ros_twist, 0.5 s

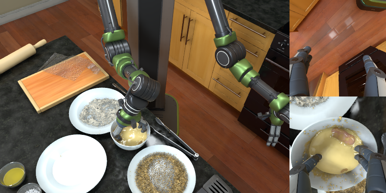R 636 -29 955, -2 3 -100, -56 83 4, 68, tips 0 -43 145, 12 42 147, -12 42 147. L 443 593 776, 0 0 -100, -100 0 0, 126, tips 0 75 145, 12 -74 147, -12 -74 147. Camera 1198 56 1809, -66 -4 -75, -7 100 1

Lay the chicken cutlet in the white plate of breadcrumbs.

right_twist: {linear: {x: 0.011, y: -0.017, z: 0.034}, angular: {x: -0.39, y: -0.26, z: 0.00}}
right_gripper: {position: 0.049}
right_thumb: {thumb_x: 0.000, thumb_y: 0.031, thumb_z: -0.004}
right_index: {index_x: 0.000, index_y: -0.029, index_z: -0.002}
right_middle: {middle_x: 0.000, middle_y: -0.023, middle_z: -0.002}
left_twist: {linear: {x: 0.000, y: 0.000, z: 0.000}, angular: {x: 0.00, y: 0.00, z: 0.00}}
left_gripper: {position: 0.126}
left_thumb: {thumb_x: 0.000, thumb_y: 0.000, thumb_z: 0.000}
left_index: {index_x: 0.000, index_y: 0.000, index_z: 0.000}
left_middle: {middle_x: 0.000, middle_y: 0.000, middle_z: 0.000}
